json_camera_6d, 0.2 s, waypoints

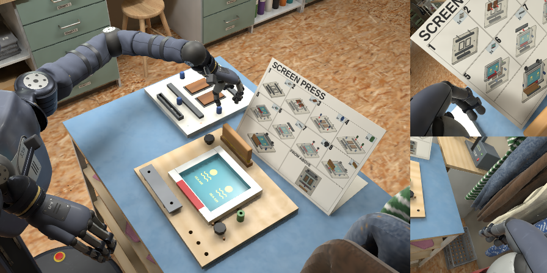R -238 198 824, 0 69 72, 99 11 -10, 96, tips 15 -12 123, 21 106 124, 4 106 125, -13 107 122, -28 104 102. L 72 -116 1390, 1 71 71, -95 23 -22, 42, tips 15 -18 125, 24 -76 125, 6 -75 125, -10 -40 66, -21 -40 59. Base. Camera 1933, 0 -69 -72
{"right": {"position": [-0.238, 0.198, 0.824], "rotation": [0.152, -0.715, 0.682, 0.988, 0.113, -0.102], "gripper": 0.096, "thumb": [0.015, -0.012, 0.123], "index": [0.021, 0.106, 0.124], "middle": [0.004, 0.106, 0.125], "ring": [-0.013, 0.107, 0.122], "little": [-0.028, 0.104, 0.102]}, "left": {"position": [0.072, -0.116, 1.390], "rotation": [0.323, 0.666, -0.672, -0.946, 0.232, -0.224], "gripper": 0.042, "thumb": [0.015, -0.018, 0.125], "index": [0.024, -0.076, 0.125], "middle": [0.006, -0.075, 0.125], "ring": [-0.010, -0.040, 0.066], "little": [-0.021, -0.040, 0.059]}, "base": [0.000, 0.000, 0.000]}

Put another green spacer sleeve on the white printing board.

{"right": {"position": [-0.238, 0.199, 0.824], "rotation": [0.152, -0.716, 0.682, 0.988, 0.112, -0.103], "gripper": 0.096, "thumb": [0.015, -0.012, 0.123], "index": [0.021, 0.106, 0.124], "middle": [0.004, 0.106, 0.125], "ring": [-0.013, 0.107, 0.122], "little": [-0.028, 0.104, 0.102]}, "left": {"position": [0.072, -0.080, 1.355], "rotation": [0.324, 0.648, -0.689, -0.946, 0.234, -0.224], "gripper": 0.043, "thumb": [0.015, -0.017, 0.124], "index": [0.024, -0.076, 0.125], "middle": [0.006, -0.075, 0.125], "ring": [-0.010, -0.040, 0.065], "little": [-0.022, -0.040, 0.059]}, "base": [0.000, 0.000, -0.001]}
